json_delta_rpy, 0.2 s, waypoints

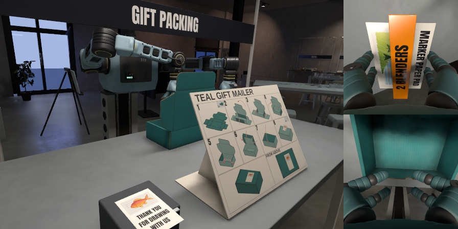R 438 26 116, 7 0 -100, 9 -100 1, 38, tips 19 -27 111, 19 27 111, -19 27 111, -19 -27 111. L 484 338 106, 0 1 -100, -51 -86 -1, 99, tips 19 57 132, 19 -58 132, -19 -58 132, -19 57 132. Base. Camera 1175 -594 349, -75 61 -26, 62 78 3

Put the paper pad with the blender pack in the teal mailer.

{"right": {"position": {"x": 0.5, "y": -0.8, "z": -7.5}, "rotation": {"roll": 0.0, "pitch": 0.1, "yaw": 31.0}, "thumb": {"thumb_x": 0.0, "thumb_y": -0.1, "thumb_z": 0.1}, "index": {"index_x": 0.0, "index_y": 0.5, "index_z": -0.5}, "middle": {"middle_x": 0.0, "middle_y": 0.5, "middle_z": -0.5}, "ring": {"ring_x": 0.0, "ring_y": 0.1, "ring_z": -0.1}}, "left": {"position": {"x": 0.2, "y": -0.4, "z": 0.3}, "rotation": {"roll": 0.1, "pitch": 0.1, "yaw": 0.0}, "grip": 0.75, "thumb": {"thumb_x": 0.0, "thumb_y": -21.7, "thumb_z": 2.5}, "index": {"index_x": 0.0, "index_y": 33.3, "index_z": 2.0}, "middle": {"middle_x": 0.0, "middle_y": 33.9, "middle_z": 1.7}, "ring": {"ring_x": 0.0, "ring_y": -32.6, "ring_z": 1.7}}, "base": {"forward": -0.1, "left": 0.1, "turn_left": 0.0}}
